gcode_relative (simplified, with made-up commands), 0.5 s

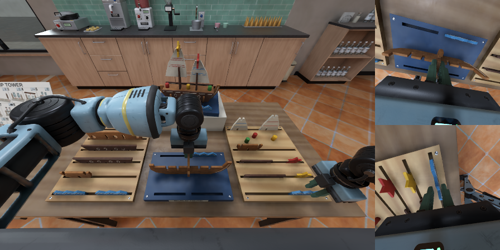R 321 -455 45, 0 1 -100, -100 0 0, 20. L 424 -4 123, -1 0 -100, 0 -100 0, 7. Base. Head 0 47. Camera 177 0 547, 68 0 -73, 0 -100 0

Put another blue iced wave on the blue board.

T1 G91 G1 X-0.1 Y0.0 Z-24.7 A-0.1 B-0.3 C0.3 S0.1
T2 G91 G1 X-0.1 Y0.3 Z-26.3 A0.0 B0.0 C0.0 S0.0
